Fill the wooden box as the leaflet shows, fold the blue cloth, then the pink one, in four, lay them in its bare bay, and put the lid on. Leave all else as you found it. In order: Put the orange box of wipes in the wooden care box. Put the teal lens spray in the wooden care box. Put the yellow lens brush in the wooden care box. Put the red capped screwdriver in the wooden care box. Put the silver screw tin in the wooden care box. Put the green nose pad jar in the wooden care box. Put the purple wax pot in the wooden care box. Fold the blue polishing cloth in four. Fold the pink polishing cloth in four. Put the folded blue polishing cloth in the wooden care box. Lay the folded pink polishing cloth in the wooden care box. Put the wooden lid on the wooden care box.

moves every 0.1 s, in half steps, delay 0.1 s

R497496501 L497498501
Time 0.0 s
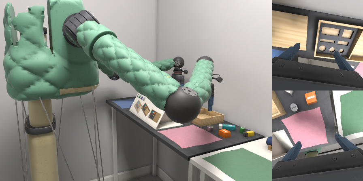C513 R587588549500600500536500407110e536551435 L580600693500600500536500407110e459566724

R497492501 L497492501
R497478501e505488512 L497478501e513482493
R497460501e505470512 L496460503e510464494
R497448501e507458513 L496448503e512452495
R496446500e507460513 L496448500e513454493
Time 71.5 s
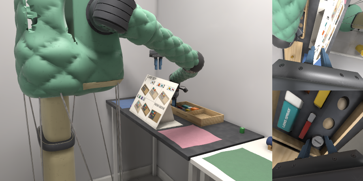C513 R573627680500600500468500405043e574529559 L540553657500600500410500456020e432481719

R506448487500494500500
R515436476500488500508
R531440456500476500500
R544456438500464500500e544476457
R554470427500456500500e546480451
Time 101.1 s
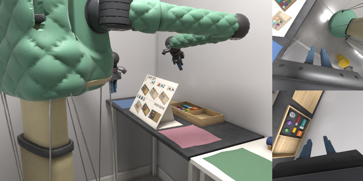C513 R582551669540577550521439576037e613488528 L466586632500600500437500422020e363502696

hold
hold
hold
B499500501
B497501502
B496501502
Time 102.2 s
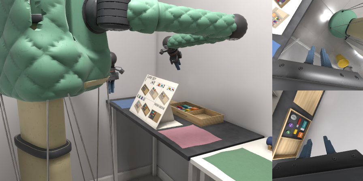C513 R577551669539576551520439576037e610488528 L461586630500600500439500421020e357502693

B491502505
R501496497 B490502505
B489502506
B489502506
B489502506
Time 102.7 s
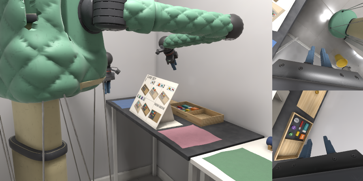C513 R570551669538576552518439577037e605488528 L455586627500600500440500420020e349502688

B490501505
B490501505
B491502505
B492502505
B493501504
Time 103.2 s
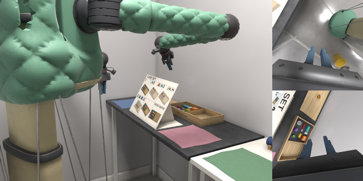C513 R563550668537576553517439577037e601488528 L449586624500600500442500419020e342502683

B493501503
B494501503
B496500502
B498500501
hold
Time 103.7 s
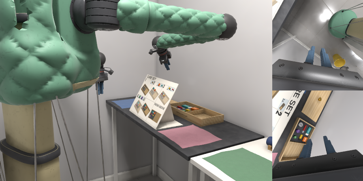C513 R560550667537576553516439577037e599488528 L446586622500600500443500418020e339502680

hold
hold
hold
hold
hold
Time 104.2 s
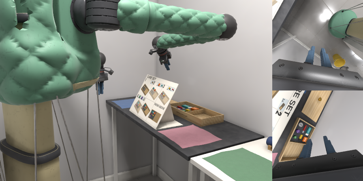C513 R560551667537576553516439577037e599488528 L446586622500600500443500418020e339502680

hold
hold
hold
hold
hold
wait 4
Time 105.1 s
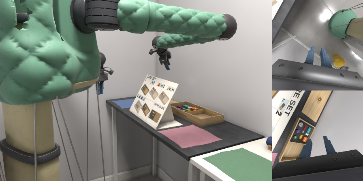C513 R560551667537576553516439577037e599488528 L446586622500600500443500418020e339502680

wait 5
L503494505500496500516
L506490519500488500500
L512484539500478500500
L517480557500468500500
L523476576500460500500
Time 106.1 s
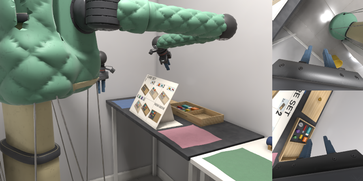C513 R560550667537576553516439577037e599488528 L449584630500600500456500410036e337500680

L526476586500454500500e499482503
L530480593502452499500
L529486591502452499500
L528492589500450500500
L526498590500452500500
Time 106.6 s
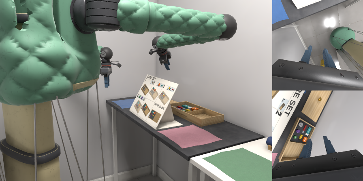C513 R560551667537576553516439577037e599488528 L456580655500600500498500400036e335497680

L528504589502452499500e526502506
L528510589502452499500
L529516591502450499500
R499498498 L528522589500450500500
R491494505499502503500 L528526589501452502500e543516508
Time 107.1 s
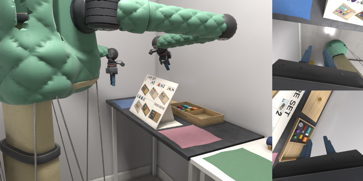C513 R560551668537576553516439577037e599488528 L463584680500600499542499409036e340499681

R481492515498504505500 L527530592503450501500e548518508
R463488532499508510500 L528530589502452499500e551524506
R446486547496512514500 L527532592502452499500e556526506
R431480562495516516500 L528532589502452499500e560526506
R421478572494518519500 L527534592502450499500e566530505
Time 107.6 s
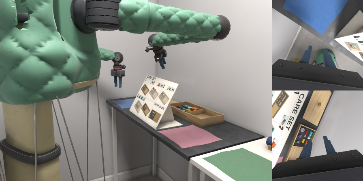C513 R549548678534581548529443577037e593488543 L471593705500600499578500437036e350503682

R417482574494518522500 L528532589502450499500e570532503
R419490573492520523500 L528530589502450499500e576532502
R418504572490524524500 L530532589503450501500e581534499
R422518570492526523500 L529532587503452501500e588532498
R424542566489526522500 L530532589502452499500e596532496
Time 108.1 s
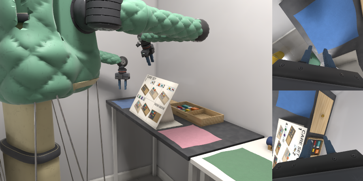C513 R527548699524591535554458572037e576492568 L478603730500600499598500478036e365510683

R432562559489528522500 L529530591502452499500
R445580546488528520500 L528530589503452501500
R455594534488526520500 L529530587503452501500
R464602526489524517500e417566552 L527526579503456501500
R472606520490524515500e419564544 L523522563503462501500
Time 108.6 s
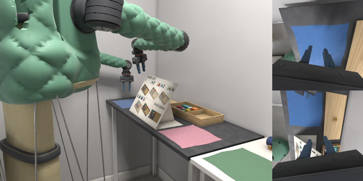C513 R513571712513597518577478560037e556506584 L485612755500600499597501522036e389516680

R478604514491522512500e419564539 L515512540503476501500
R474610512489522513500e410564540 L508504523504486498500
R475608513489522513500 L503498510504494498500
R475604513490522510500 L498496501
R480596509491520509500
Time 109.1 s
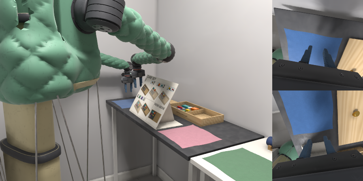C513 R506601717504600506590494544037e537521592 L487615762500600500594500535036e397518678

R483582507490516507500
R491556505494512506500
R494530501497508504500
R501512497
hold
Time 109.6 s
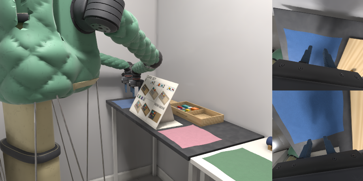C513 R504615719500600500594500535037e525528595 L487615762500600500594500535036e397518679

hold
hold
R498508496500498500500 L495506496500498500500
R496522497500496500500 L493522495500496500500
R495546496499494498500 L487546493501492502500
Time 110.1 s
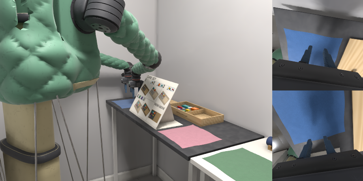C513 R503618719500600500593500536037e522529596 L487617762500600500593500536036e398519678

R495560496501492497500 L484564491501490502500
R494560494502492499500 L485564490
R498548492 L489550492500496500500
R500530491 L495532491
R501514488500500500500 L498514492
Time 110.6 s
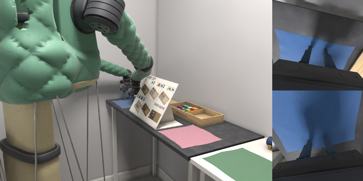C513 R503633719500600500591500541037e511534598 L484633761500600499591501541036e403528674

R501500488 L499500494
R499498489500500500497 L497500495
R499498489
hold
hold
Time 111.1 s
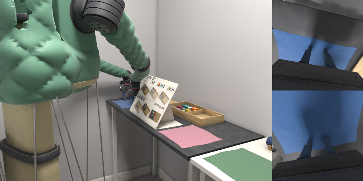C513 R503633719500600500591500541035e508534599 L484633761500600500591500541036e404528673

hold
hold
R499498489500500500490 L498500496501500502490
R499498489500500500490 L498500496501500502490
R499498489500500500503 L499500494500500500490
hold
